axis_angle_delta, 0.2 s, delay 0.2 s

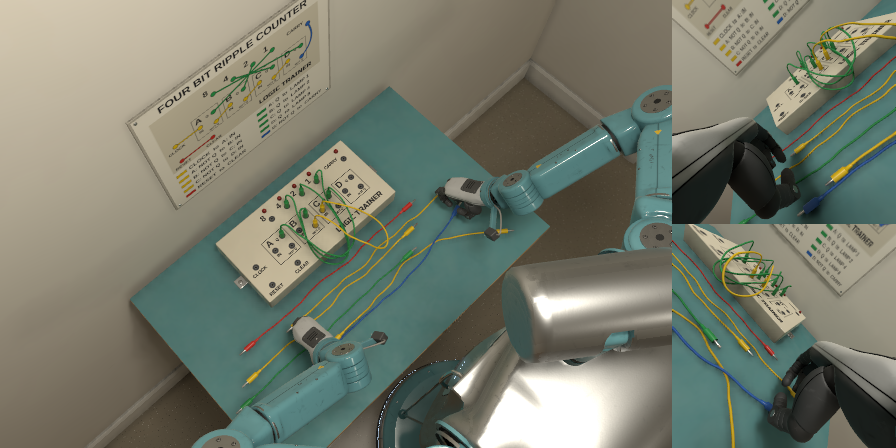R 392 -246 49, 0 0 -100, 99 15 0, 4, tips 17 33 107, 18 61 108, 7 43 74. L 382 191 75, 0 0 -100, -100 -7 0, 4, tips 18 -33 106, 18 -61 107, 6 -43 75. Base. Camera 151 345 1387, 27 -26 -93, -69 -73 0

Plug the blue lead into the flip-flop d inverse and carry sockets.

right position: -0.3 -0.2 -3.7; rotation: -0.01 -0.11 0.99 6.6; gripper: 0.4; thumb: 0.0 0.1 0.0; index: 0.0 0.0 0.0; middle: 0.0 0.0 0.0
left position: -2.6 0.1 -6.2; rotation: 0.15 -0.32 -0.94 1.7; gripper: 0.4; thumb: 0.0 -0.1 0.0; index: 0.0 0.0 0.0; middle: 0.0 0.0 -0.1
base: 0.0 0.0 0.0
